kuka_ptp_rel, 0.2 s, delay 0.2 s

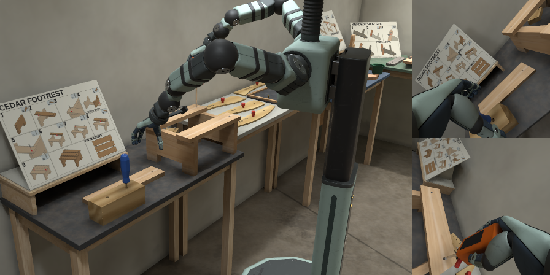R joints 133 41 45 102 40 -1 -42, 572 -206 343, 3 3 -100, 97 24 3, 36, tips 7 15 104, 18 62 105, 4 64 105, -11 66 102. L joints 139 61 15 112 23 10 -60, 493 343 217, 1 0 -100, -99 17 -1, 81, tips 12 11 103, 17 -90 104, 3 -90 105, -11 -90 102. Torso joints 807. Base. Camera -244 1576 832, 36 -85 -38, -92 -40 2

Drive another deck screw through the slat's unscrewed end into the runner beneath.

R: PTP_REL {A1 -0.17, A2 -0.04, A3 -0.04, A4 0.02, A5 -0.13, A6 0.16, A7 0.02}
R: GRIP(20.7)
